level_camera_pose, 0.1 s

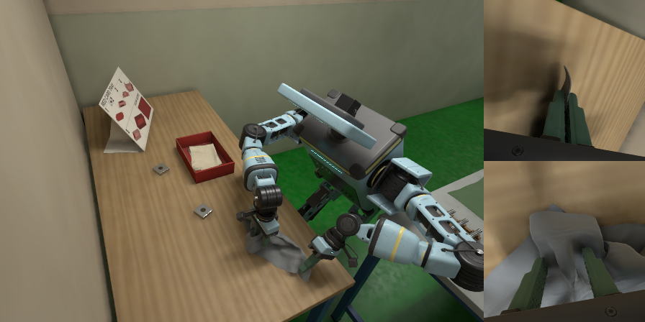R 122 852 620, -1 100 0, -45 0 89, 44. L 259 853 505, -58 76 -29, -68 -65 -35, 3. Base. Camera 1688, 4 63 77, 100 -6 0
R531713405499600500455500589044 L565713376442576471432435465003 B500500500

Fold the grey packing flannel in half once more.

R531712405 L565713376442576471432435465000
